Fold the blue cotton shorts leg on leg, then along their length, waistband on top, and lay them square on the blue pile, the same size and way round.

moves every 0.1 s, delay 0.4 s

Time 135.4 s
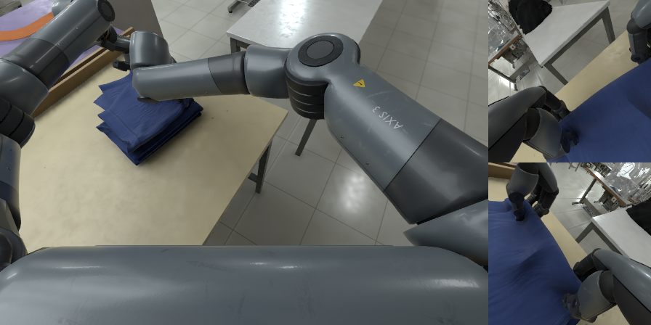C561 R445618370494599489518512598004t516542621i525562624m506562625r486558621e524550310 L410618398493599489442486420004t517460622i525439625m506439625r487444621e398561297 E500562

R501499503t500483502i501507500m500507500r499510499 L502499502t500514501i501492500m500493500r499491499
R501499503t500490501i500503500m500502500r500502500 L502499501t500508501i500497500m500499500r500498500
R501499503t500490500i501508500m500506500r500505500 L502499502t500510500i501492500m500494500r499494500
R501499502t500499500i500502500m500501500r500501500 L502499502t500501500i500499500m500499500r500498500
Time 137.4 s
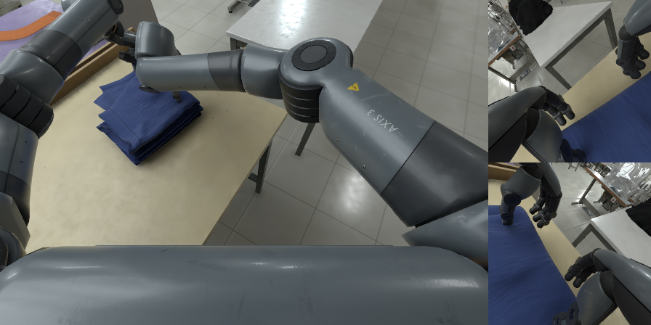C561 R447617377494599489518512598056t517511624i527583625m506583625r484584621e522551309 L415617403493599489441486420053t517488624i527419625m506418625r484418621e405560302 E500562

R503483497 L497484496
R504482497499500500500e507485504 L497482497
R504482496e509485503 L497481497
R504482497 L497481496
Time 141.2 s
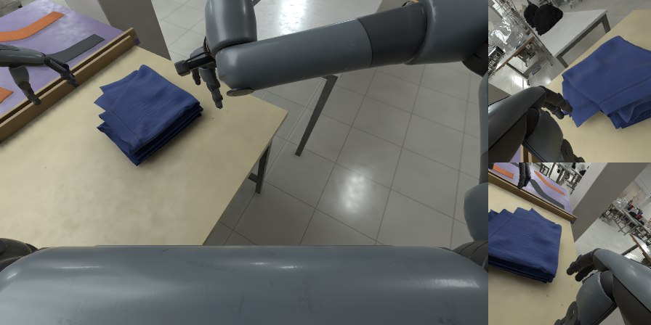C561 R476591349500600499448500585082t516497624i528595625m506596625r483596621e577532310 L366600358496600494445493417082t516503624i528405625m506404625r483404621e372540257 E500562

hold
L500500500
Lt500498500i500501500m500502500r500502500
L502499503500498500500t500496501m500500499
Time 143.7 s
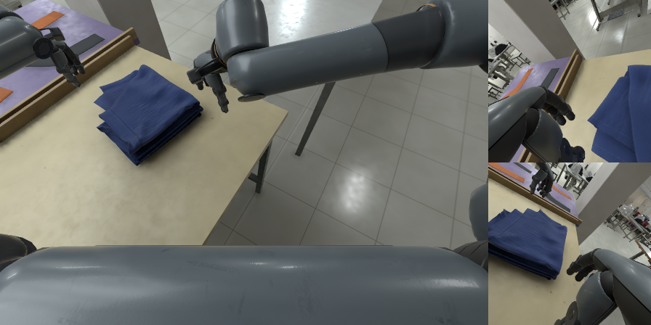C561 R478591346500600500443500582082t516497624i528595625m506596625r483596621e582532308 L373603378502600494536494407043t517481623i526423625m506420625r485422621e374548267 E500562

L506507508500488501500i500499500m500502500
L505507507500490500500
L504505506500492500500
L503505504500493500500
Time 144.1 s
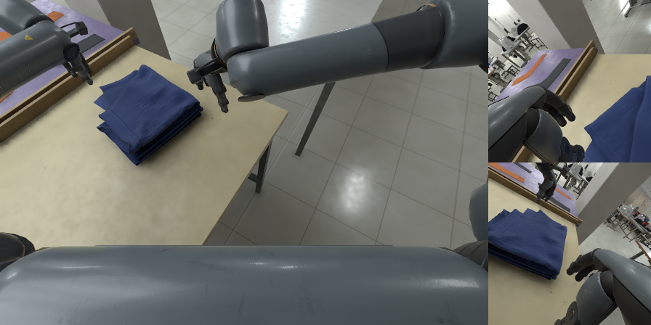C561 R478591346500600500443500582082t516497624i528595625m506596625r483596621e582532308 L376607383503600495558494419038t517479623i526426624m506423624r485424621e378554274 E500562

hold
L501500500
hold
hold
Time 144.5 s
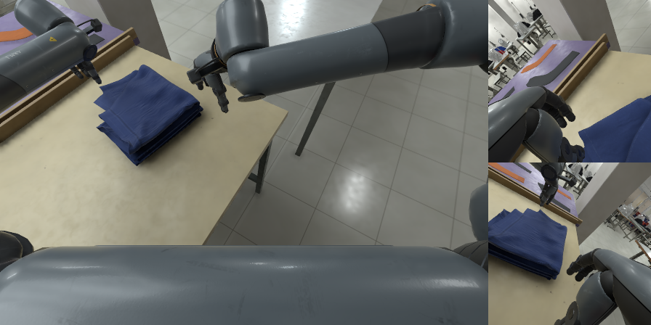C561 R478591346500600500443500582082t516497624i528595625m506596625r483596621e582532308 L378609386503600496570494429040t517481624i526425624m506425624r485424621e382557279 E500562

L499504502499500499500
L498509504498500498500
L498512504497500497500
L497514504496499496500e507500508
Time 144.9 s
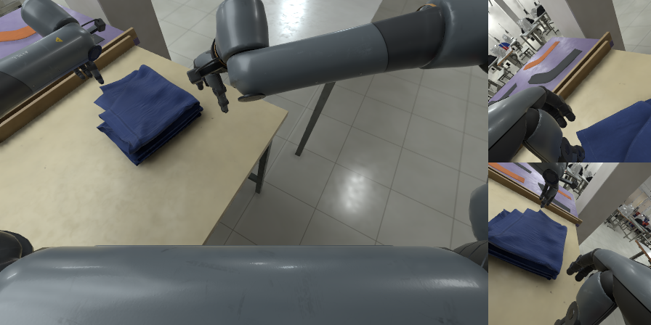C561 R478591346500600500443500582082t516497624i528595625m506596625r483596621e582532308 L378610387504600496572495431040t517481624i526425624m506425624r485424621e382558281 E500562

L498515504496499495500e509502511
L498514504496500495500
L500514502495500495500
L500513501496500496500
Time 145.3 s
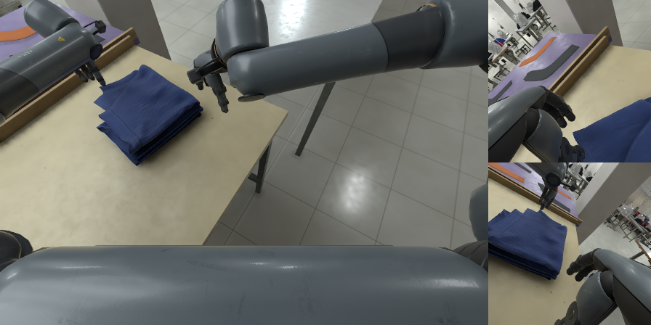C561 R478591346500600500443500582082t516497624i528595625m506596625r483596621e582532308 L378614388508599492572489432040t517481624i526425624m506425624r485424621e384559283 E500562

L501510500497500497500
L501508499498500497500t500498500i500502500m500502500r500503500
L501504499t500496499i500501500m500501500r501506500
Lt500492499i500503500m500502500
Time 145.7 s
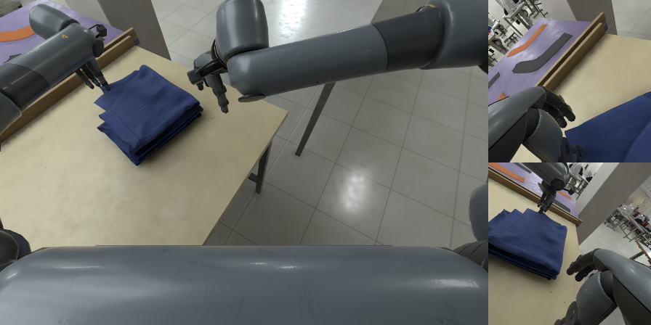C561 R478592346500600500443500582082t516497624i528595625m506596625r483596621e582532308 L377621390515598485571479433040t517481624i526425624m506425624r485424621e389561288 E500562

L501500499t500497500i500504500m500504500r500503500
L501500499i500501500m500501500r500502500
L501500499499500500500t501494499i500503500m500502500r500503500
L501501499t500497500i500503500m500504500r500505500
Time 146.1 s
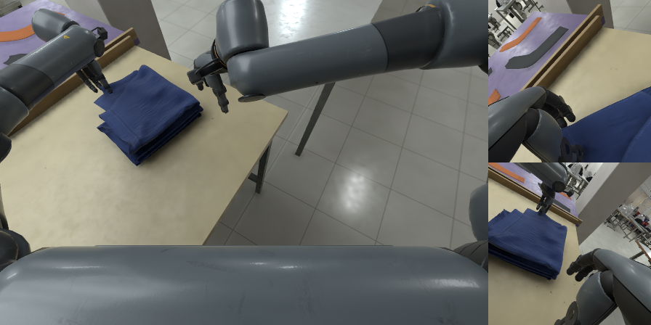C561 R478592346500600500443500582082t516497624i528595625m506596625r483596621e582532308 L378624389519597483571475434037t517479623i526426624m506426624r485428621e391562290 E500562

L501501499t500497500i500504500
L501500499t500497500i500504500m500505500r500505500
L501501499t500497500i500504500m500505500
L501501499t500497500i500504500m500500499r500504500
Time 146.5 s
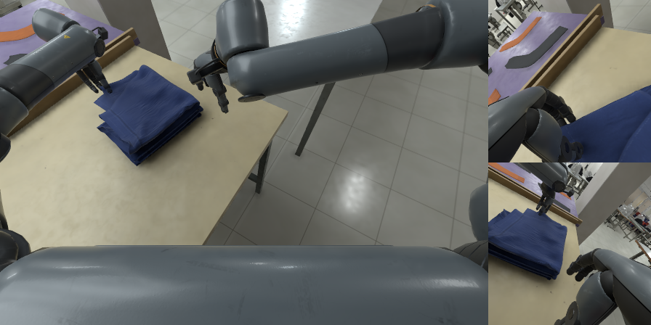C561 R478592346500600500443500582082t516497624i528595625m506596625r483596621e582532308 L378624389519597482571474434030t517475623i526429624m506428624r486432621e391562289 E500562

L502501498t500496500i500504500m500500499r500503500
Lt500496500i500504500r500505500
L502501498t500496500i500505500m500500501
Lt500495500i500501500r500505500
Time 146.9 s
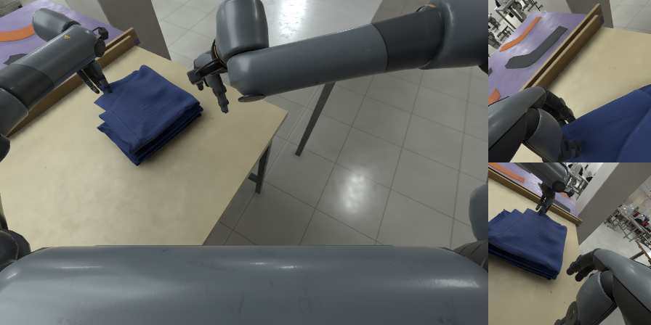C561 R478592346500600500443500582082t516497624i528595625m506596625r483596621e582532308 L378623389519597482571474434024t517473623i525434624m506432625r486437621e390562289 E500562

L502502498t500495500r501506500
Lt500494499m500500499r501506500
Lt500493499r501506499
Lt500497499i500504499m500503499r500499500
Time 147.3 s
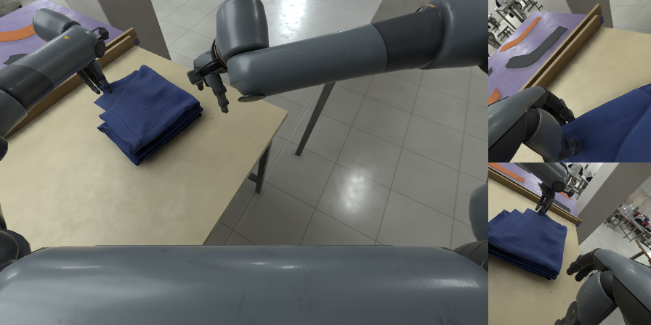C561 R478592346500600500443500582082t516497624i528595625m506596625r483596621e582532308 L379623388519597482571475434022t517471624i525435626m506430625r486442621e390562289 E500562

L501502499500500500500t501492498i499507498m500505499r499492500
Lt501487496i499510497m500506498r499491500
Lt501485495i499511497m500506498
L501502499
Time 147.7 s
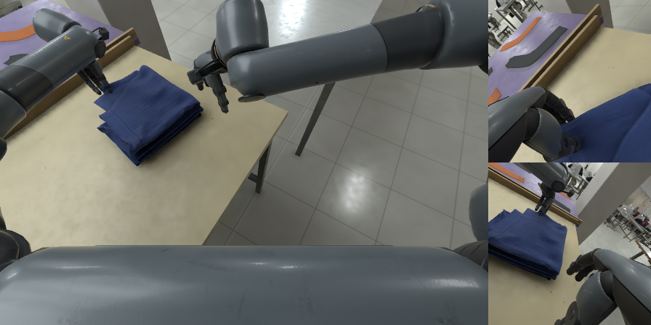C561 R478591346500600500443500582082t516497624i528595625m506596625r483596621e581532309 L379623388519597482571474434021t517468624i525433626m506429625r487449621e389562289 E500562

hold
hold
Lt501493498
hold
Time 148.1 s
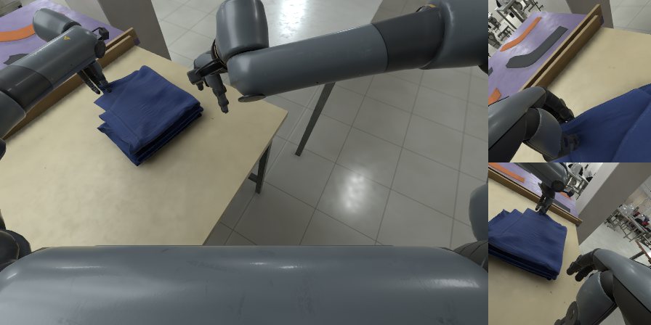C561 R478592346500600500443500582082t516497624i528595625m506596625r483596621e582532308 L379623388519597483571475434014t517463622i525434625m506430625r486440621e389562288 E500562

L500500500
L499498501
L500496500t501495499i499507498
L500495500t501495498i500505498m500502500
L499496500i500504499r500501500
L499497501i500504499
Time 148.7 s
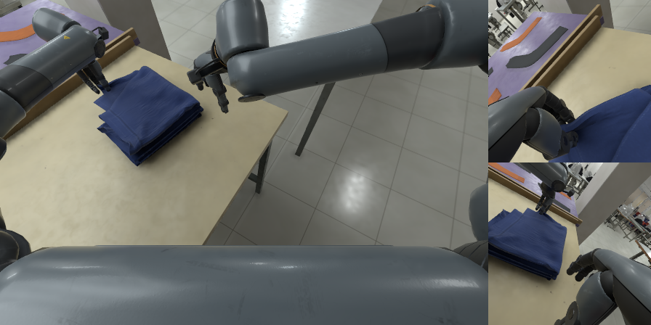C561 R478592346500600500443500582082t516497624i528595625m506596625r483596621e582532308 L379623388519597483571475434006t517459621i525439624m506434623r486440621e390562288 E500562

L500498500
L501499499
L499500497
L498500496
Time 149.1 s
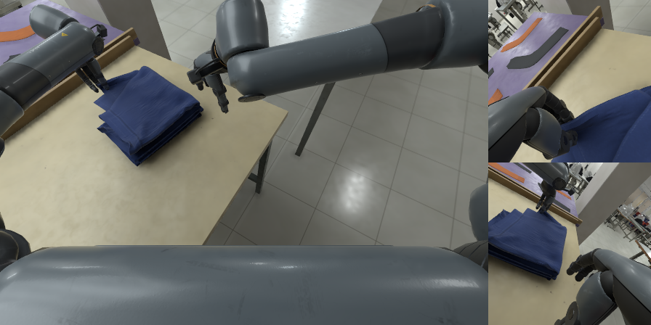C561 R478591346500600500443500582082t516497624i528595625m506596625r483596621e582532308 L379621388519597482571474434002t517457621i525441623m506436623r486440621e389562288 E500562

L497500495
L497499495
L497499495
L497500495
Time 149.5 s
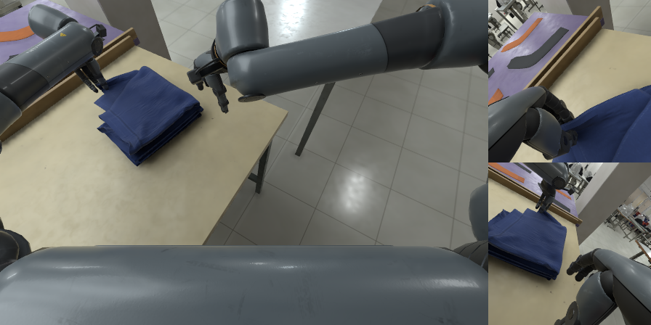C561 R478592346500600500443500582082t516497624i528595625m506596625r483596621e582532308 L379621387518597482571475434002t517457621i525442623m506436623r486441621e389561288 E500562

hold
L499500499
hold
hold
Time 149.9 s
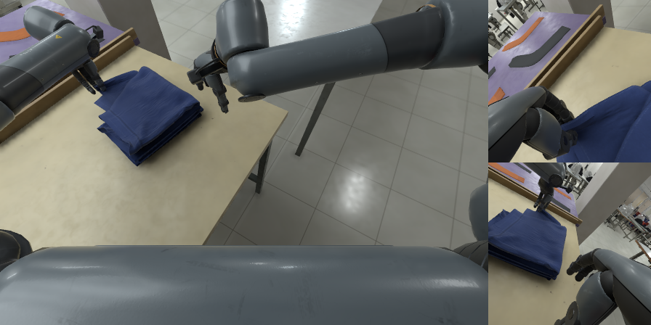C561 R478592346500600500443500582082t516497624i528595625m506596625r483596621e582532308 L377621385519597483571475434002t517457621i525442623m506436623r486441621e387561286 E500562

hold
hold
hold
L499500500
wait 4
L500499498
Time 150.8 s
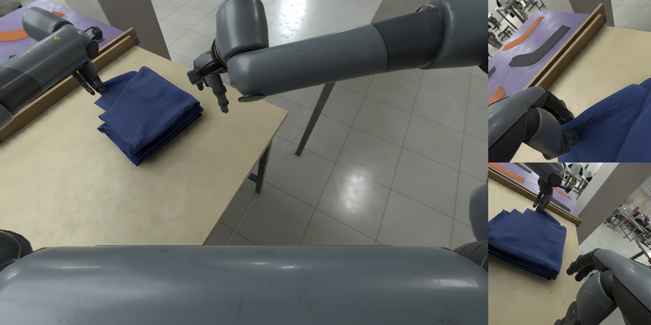C561 R478592346500600500443500582082t516497624i528595625m506596625r483596621e582532308 L377621385519597482571474434002t517457621i525442623m506436623r486441621e386561285 E500562

L499500497
L498500496
L498500495
L498500494
L498500494
L498499495
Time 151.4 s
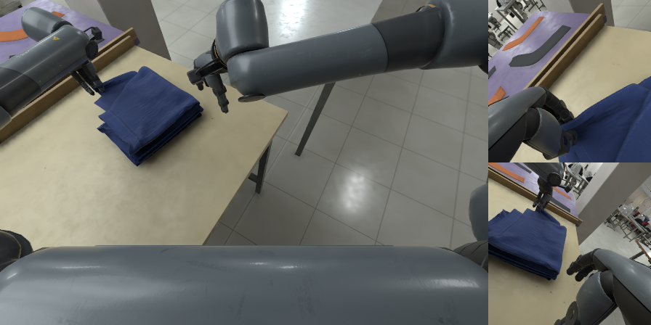C561 R478592346500600500443500582082t516497624i528595625m506596625r483596621e582532308 L377621384518597482571475434002t517457621i525442623m506436623r486441621e386561284 E500562

L498499495
L498500494
L498500494
L498500496
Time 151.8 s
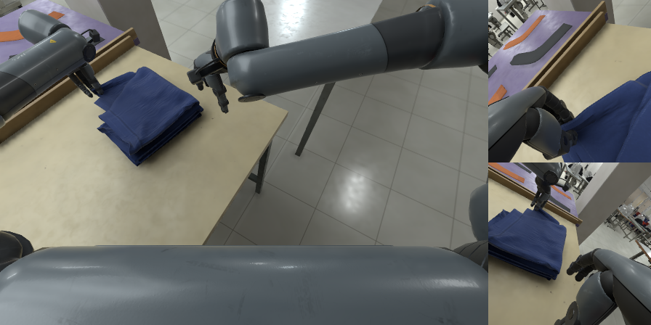C561 R478592346500600500443500582082t516497624i528595625m506596625r483596621e582532308 L376621382518597483571475434002t517457621i525442623m506436623r486441621e384561282 E500562

L499500497
hold
hold
hold
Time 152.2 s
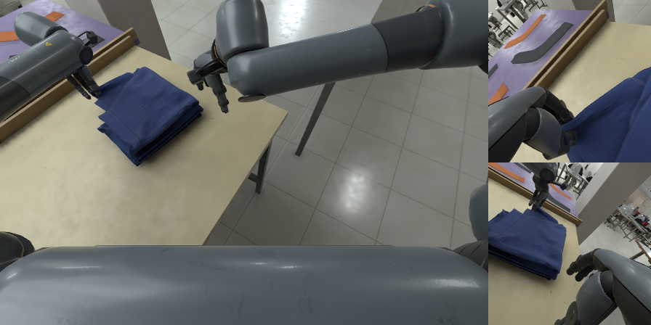C561 R478592346500600500443500582082t516497624i528595625m506596625r483596621e582532308 L375621380519597483571475434002t517457621i525442623m506436623r486441621e382560280 E500562

L498500500t501497499i500503499
L497499501t500504501i500499500r500497500
L498499502t500515503i501491501m500495501r499491500
L498499502t499513502i501494501m500499501r500495500
L498500502t499516502i501490501m500494501r499492500
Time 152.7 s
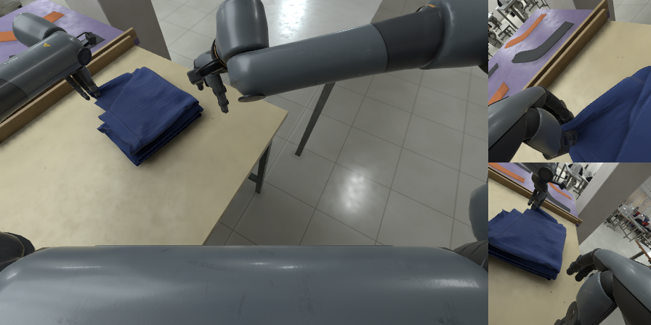C561 R478592346500600500443500582082t516497624i528595625m506596625r483596621e582532308 L375621379519597483571475434002t517457621i525442623m506436623r486441621e382560279 E500562

L498500502t500506501i500497501m500499501r500498500
L498499502t500508500i501493500m500494500r499493500
L498499502t500502500i500499500m500499500r500498500
L498499502t500507500i501494500m500494500r499494500
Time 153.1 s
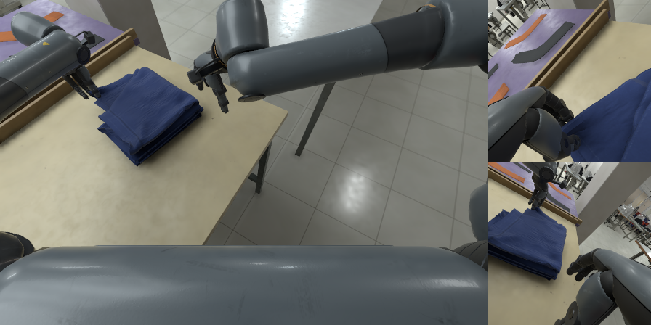C561 R478592346500600500443500582082t516497624i528595625m506596625r483596621e582532308 L374621380519597482571474434017t517468623i525436624m506433624r486434621e382560280 E500562

L498499502t500502500i500499500m500499500r500499500
L498500502t500507500i501493500m500493500r499494500
L498499501t500501500i500498500m500498500r500499500
L499495501t500506500i501493500m500493500r499493500
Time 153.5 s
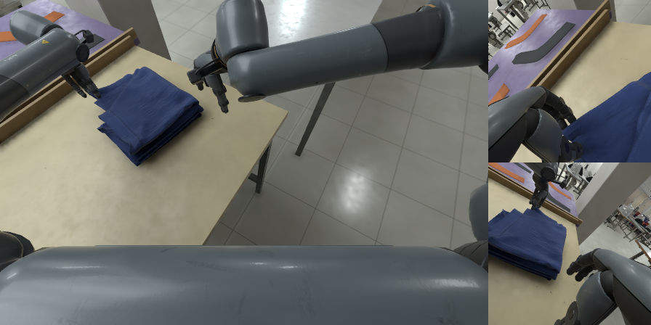C561 R478592346500600500443500582082t516497624i528595625m506596625r483596621e582532308 L373621380519597483571474434031t517477623i526429625m506429625r485429621e383560281 E500562

L499491501t500502500i500499500m500499500r500498500
L499487501t500507500i501494500m500494500r499493500
L500483501t500502500i500499500m500499500r500499500
L500481500t500507500i501493500m500493500r499494500
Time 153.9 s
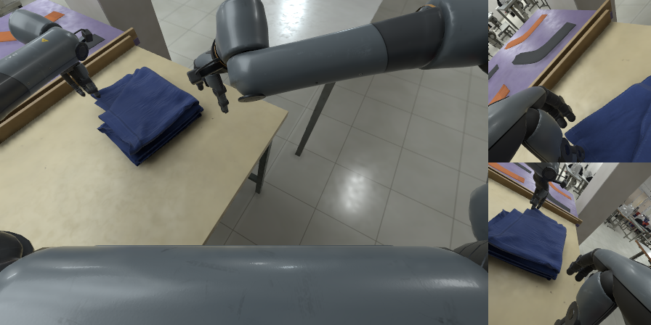C561 R478592346500600500443500582082t516497624i528595625m506596625r483596621e582532308 L372620381519597482571474434041t517482624i526424625m506424625r485425621e384560282 E500562

L499481500t500502500i500498500m500498500r500499500e498490501
L499482501t500507500i501493500m500493500r499493500e499491502
L499483501t500502500i500498500m500498500r500498500e499491501
L499486500t500507500i501494500m500493500r499493500e499494501
